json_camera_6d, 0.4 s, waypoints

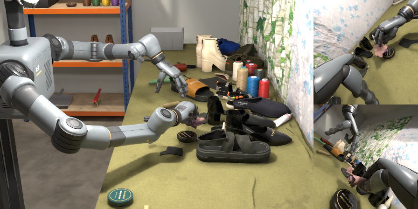R 131 59 1769, 43 49 76, 45 -84 30, 1, tips 16 41 123, 24 58 126, 6 58 124, -14 42 56. L 57 -51 1915, 1 93 37, -92 -14 37, 96, tips 17 13 122, 29 -106 123, 6 -107 125, -13 -40 66. Camera 1538, -2 -93 -37
{"right": {"position": [0.131, 0.059, 1.769], "rotation": [-0.784, -0.211, 0.584, 0.448, -0.843, 0.297], "gripper": 0.001, "thumb": [0.016, 0.041, 0.123], "index": [0.024, 0.058, 0.126], "middle": [0.006, 0.058, 0.124], "ring": [-0.014, 0.042, 0.056]}, "left": {"position": [0.057, -0.051, 1.915], "rotation": [-0.398, 0.346, -0.850, -0.917, -0.140, 0.373], "gripper": 0.096, "thumb": [0.017, 0.013, 0.122], "index": [0.029, -0.106, 0.123], "middle": [0.006, -0.107, 0.125], "ring": [-0.013, -0.040, 0.066]}}

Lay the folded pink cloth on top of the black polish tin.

{"right": {"position": [0.124, 0.095, 1.770], "rotation": [-0.774, -0.217, 0.595, 0.456, -0.842, 0.286], "gripper": 0.000, "thumb": [0.020, 0.067, 0.110], "index": [0.023, 0.040, 0.119], "middle": [0.006, 0.049, 0.118], "ring": [-0.013, 0.042, 0.056]}, "left": {"position": [0.057, -0.052, 1.915], "rotation": [-0.402, 0.341, -0.850, -0.916, -0.140, 0.376], "gripper": 0.096, "thumb": [0.017, 0.013, 0.122], "index": [0.029, -0.106, 0.123], "middle": [0.006, -0.107, 0.125], "ring": [-0.013, -0.040, 0.067]}}
